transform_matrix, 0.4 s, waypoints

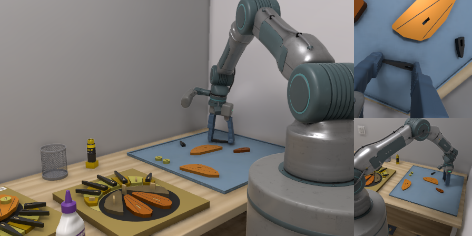R 721 -176 24, 10 8 -99, 75 65 12, 67. Base. Camera -544 663 472, 86 -46 -24, -47 -88 0
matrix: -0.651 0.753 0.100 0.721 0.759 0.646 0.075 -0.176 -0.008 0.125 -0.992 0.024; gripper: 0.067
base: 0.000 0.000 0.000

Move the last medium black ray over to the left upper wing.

matrix: -0.925 0.376 0.053 0.658 0.380 0.919 0.109 -0.067 -0.008 0.121 -0.993 0.067; gripper: 0.059
